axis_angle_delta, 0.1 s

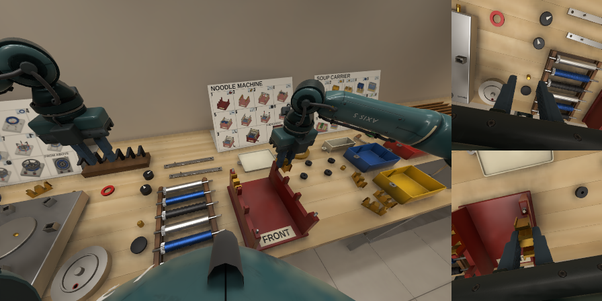R 439 -182 147, 0 0 -100, 27 -96 0, 19. L 379 309 225, 0 1 -100, 26 -96 -1, 32. Base. Head 0 42. Camera 113 0 490, 74 0 -67, 0 -100 0

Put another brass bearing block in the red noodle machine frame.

right position: -0.1 -0.2 -0.3; rotation: -0.01 0.00 -1.00 0.5; gripper: 0.0
left position: 0.0 0.0 0.0
